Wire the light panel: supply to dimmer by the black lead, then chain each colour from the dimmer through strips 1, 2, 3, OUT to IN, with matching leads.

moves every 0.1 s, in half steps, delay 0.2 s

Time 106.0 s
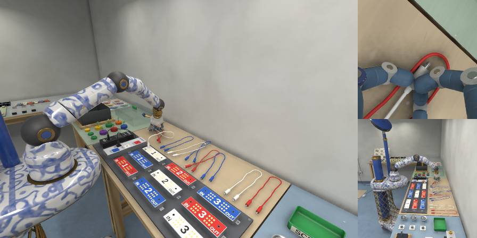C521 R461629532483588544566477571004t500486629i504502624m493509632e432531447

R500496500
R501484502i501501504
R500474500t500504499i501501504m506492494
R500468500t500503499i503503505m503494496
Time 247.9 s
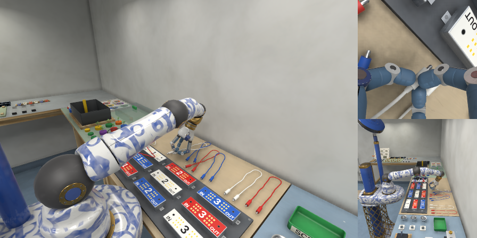C521 R501622446459588478420477556008t500489632i508505629m488509632e498546387

R510476502509496496500i500500499m502497498
R520452504517492490500
R532422508528486483500
R540402511536484477500
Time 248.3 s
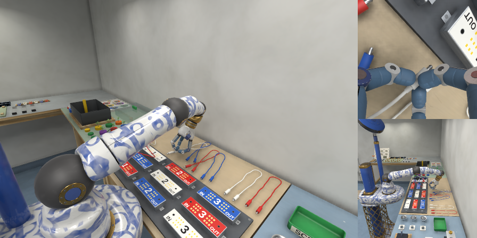C521 R503618446462591482418476552008t500489632i508505628m488509632e499540384

R545386513540480473500t500501500i502501502m501499500
R547380512541478470500t500501499i501500501m501499499
R550380513541478469500t500502499i500500501m502498499
R550378513540478467500t500501499m501499499
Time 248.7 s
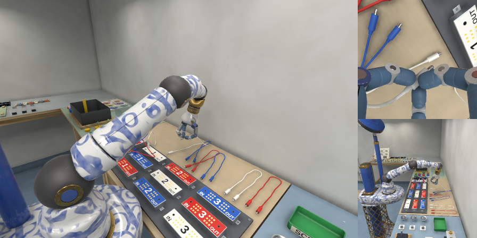C521 R513596450481598504408480533009t500489632i509505628m488509633e498520372

R552380514539478465500t500502499i499499500m502498499
R555384515536478464500i499499499
R558386516536478462500t500503498i498499498m503498498e485458447
R558384518535478460500i498499498m504498497e486464449
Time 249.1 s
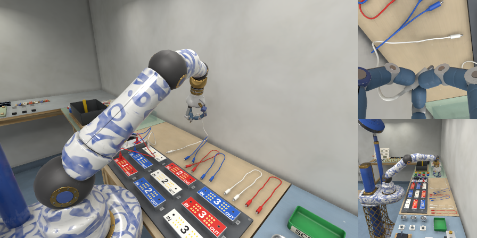C521 R524571453502596529401498514008t500488633i509505628m488509633e494505359

R558386516532480459500t500504498i498499499m505497497
R552384514528484461500i499499500m504497497
R535378510520488471500t500504498i499499501m504496497
R520374506513494485500t500505498m504495497
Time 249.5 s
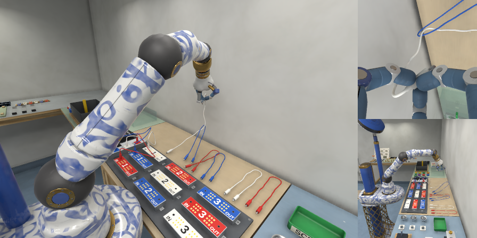C521 R536546457522583551403524502006t500489633i506503626m489510632e491499351

R509378505
R503394501502500499500t500505497m505494497
R500418500
R500442500
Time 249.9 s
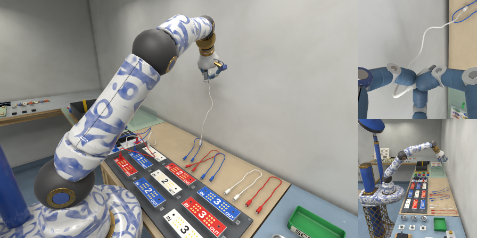C521 R539521458525579556405530500005t500490633i506503627m489510633e488498354

R501470502
hold
hold
hold
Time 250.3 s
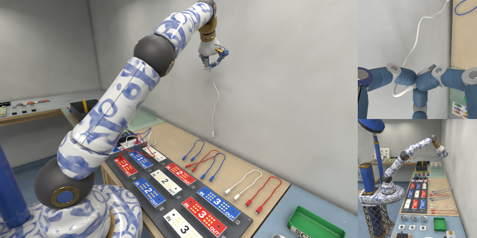C521 R539513458525579556405530501005t500490633i506503627m490510633e487500360

Ri499499500m505493495
hold
hold
hold
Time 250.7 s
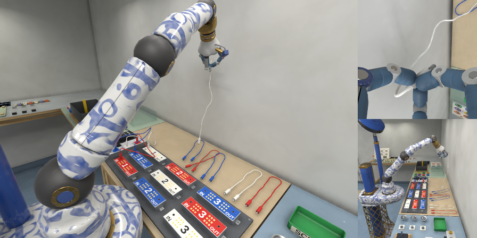C521 R539514458525579556405530501005t500490633i506503626m490510633e487500360

hold
hold
hold
hold
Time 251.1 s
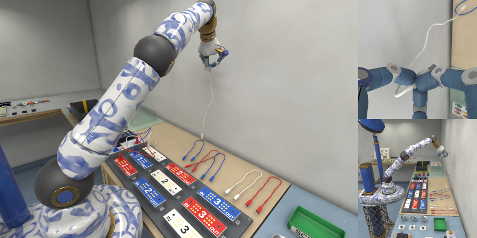C521 R539514458525579556405530501005t500490633i506503626m490510633e487500360

Ri500499501m504492495
hold
hold
hold
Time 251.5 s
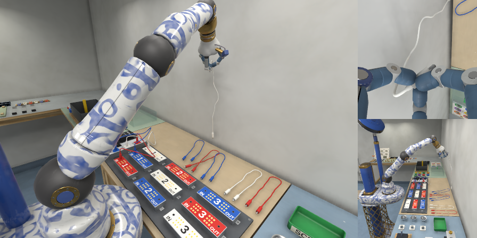C521 R539514458525579556405530501005t500489633i506503627m489509633e487500360

hold
hold
hold
hold
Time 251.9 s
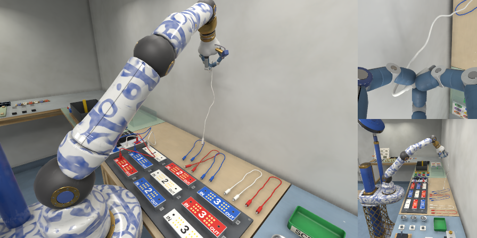C521 R539514458525579556405530501005t500489633i506503627m489509633e487500360

hold
hold
hold
hold
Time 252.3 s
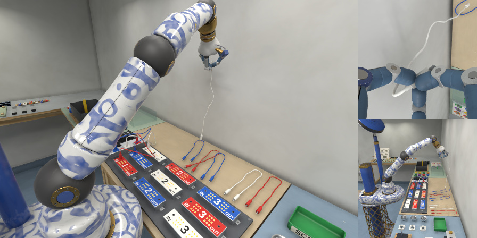C521 R539514458525579556405530501005t500489634i506503627m489509633e487500360

Rt500506496i501500502
hold
R484500507
R463502519
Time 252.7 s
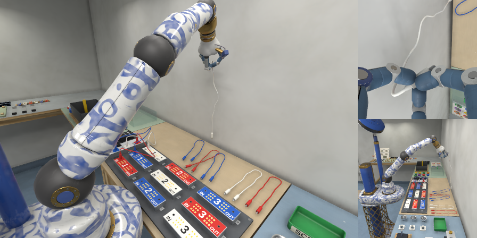C521 R539514458525579556405530501005t500489634i506503627m489509633e487500360

R438502532
R418504541m504493495
R408506548t500505496i502501502m503494496
R402506551
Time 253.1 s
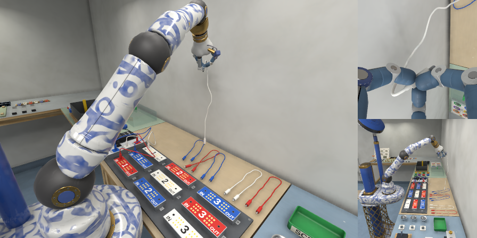C521 R525514465526579556405531501006t500489634i506503627m488509634e483498360

R404506550
R404506550
R404504550500498500500
R404506550
